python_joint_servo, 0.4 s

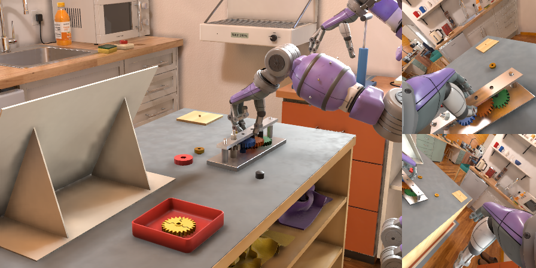R joints 155 17 -80 126 -87 99 -70, 353 38 215, 0 0 -100, 100 0 0, 96, tips 15 -12 123, 21 106 124, 4 106 125, -13 107 122. L joints 64 71 -12 98 80 -76 -4, 522 404 69, -1 -3 -100, -96 30 1, 24, tips 15 -25 124, 24 -64 125, 6 -64 126, -10 -43 56. Torso joints 354. Base. Camera 208 1703 489, 31 -90 -31, -95 -32 -1
right.servo_j([2.713, 0.288, -1.392, 2.200, -1.518, 1.735, -1.230])
right.gripper.move(0.096)
right.move_thumb(0.015, -0.012, 0.123)
right.move_index(0.021, 0.106, 0.124)
right.move_middle(0.004, 0.106, 0.125)
right.move_ring(-0.013, 0.107, 0.122)
left.servo_j([1.109, 1.232, -0.208, 1.711, 1.392, -1.333, -0.067])
left.gripper.move(0.024)
left.move_thumb(0.015, -0.025, 0.124)
left.move_index(0.024, -0.064, 0.125)
left.move_middle(0.006, -0.064, 0.126)
left.move_ring(-0.010, -0.043, 0.056)
torso.move(0.354)
base.move(0.000, 0.000, 0.000)

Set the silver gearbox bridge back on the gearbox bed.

right.servo_j([2.713, 0.288, -1.393, 2.199, -1.519, 1.735, -1.231])
left.servo_j([1.101, 1.231, -0.207, 1.709, 1.391, -1.326, -0.069])
left.gripper.move(0.010)
left.move_thumb(0.017, -0.051, 0.116)
left.move_index(0.021, -0.051, 0.122)
left.move_middle(0.005, -0.053, 0.121)
